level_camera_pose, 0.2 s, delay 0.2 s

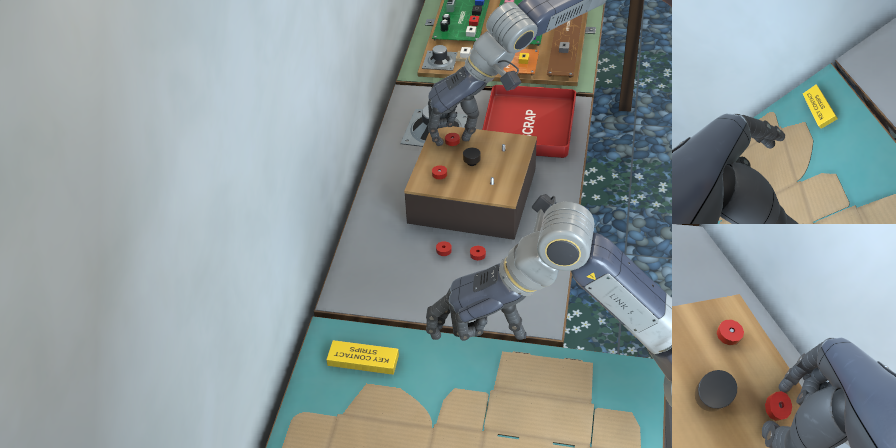R 98 1191 1517, 0 100 0, -99 0 -14, 20, tips 15 22 124, 15 71 125, 7 43 73, -10 39 65, -21 39 59. L 92 1125 983, 0 100 0, 99 0 -17, 96, tips 15 12 123, 23 -106 124, 6 -106 125, -10 -40 66, -21 -39 60. Base. Camera 1288, -7 67 74, 100 10 0
R525798629500600500401500486020t500500500i500500500m500500500r500500500l500500500 L523781496500600500599500483096t500500500i500500500m500500500r500500500l500500500 B500500500

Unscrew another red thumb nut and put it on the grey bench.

R524798629500600500419500559020r500501501
